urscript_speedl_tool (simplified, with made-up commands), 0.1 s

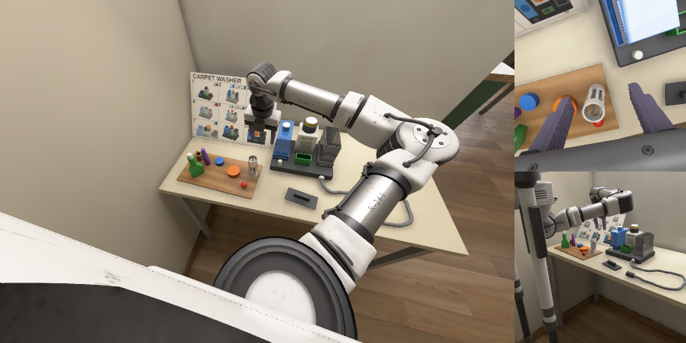R 20 433 484, 3 99 11, 95 0 -32, 65. Base. Camera 1380, 0 80 60, 100 0 0

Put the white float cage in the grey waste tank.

speedl(in_tool([-0.119, -0.072, 0.071, 0.03, -0.04, -0.23]), a=5)
rq_move(105)
set_base([0.000, 0.000, 0.00])
